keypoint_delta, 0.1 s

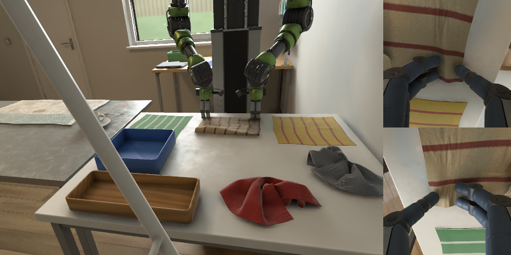R 42 434 1062, 0 100 0, -22 0 -97, 22, tips 0 -20 145, 12 19 146, -12 19 146. L 256 434 1009, 0 100 0, 23 0 97, 20, tips 0 19 145, 12 -17 146, -12 -18 146. Base. Camera 451, -3 42 91, 100 7 0

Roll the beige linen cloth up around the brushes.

R499501499498500492502500507t500504500i500496500m500497500 L500502499498499492502499507t500497500i500504500m500504500 B500500500
